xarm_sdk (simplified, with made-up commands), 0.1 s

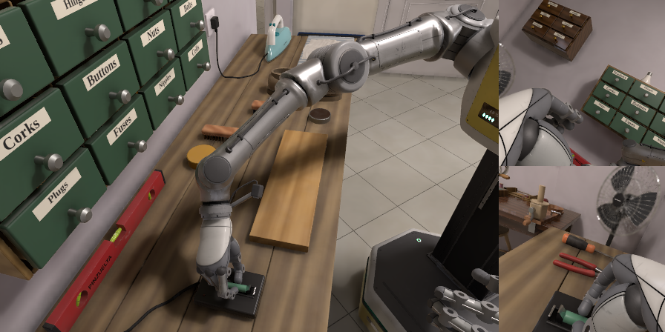R 810 -9 29, -16 31 -94, 67 73 13, 1, tips 18 39 121, 19 64 123, 7 48 68, -11 47 60. L 576 239 249, 22 -96 -18, -92 -14 -37, 104, tips 9 10 133, 25 -112 135, 7 -113 135, -11 -113 131. Camera 898 333 661, -28 -70 -66, -91 41 -6
right.set_servo_cartesian([810.3, -9.4, 29.1, 172.3, -18.8, 139.9])
right.set_gripper_position(10)
right.move_thumb(17.8, 38.7, 121.4)
right.move_index(18.8, 63.7, 123.4)
right.move_middle(7.0, 48.5, 68.0)
right.move_ring(-10.7, 46.6, 60.4)
left.set_servo_cartesian([575.7, 238.7, 249.0, -115.7, -65.9, -143.5])
left.set_gripper_position(850)
left.move_thumb(8.8, 9.9, 133.1)
left.move_index(24.9, -112.5, 134.8)
left.move_middle(6.5, -112.5, 135.3)
left.move_ring(-11.4, -113.2, 131.3)

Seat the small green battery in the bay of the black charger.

right.set_servo_cartesian([810.8, -10.6, 34.6, 174.2, -17.7, 139.8])
right.set_gripper_position(7)
right.move_thumb(17.9, 37.0, 122.4)
right.move_index(18.8, 59.7, 124.4)
right.move_middle(7.0, 47.5, 80.0)
right.move_ring(-10.7, 43.6, 71.4)
left.set_servo_cartesian([575.9, 238.7, 248.7, -115.7, -65.9, -143.5])
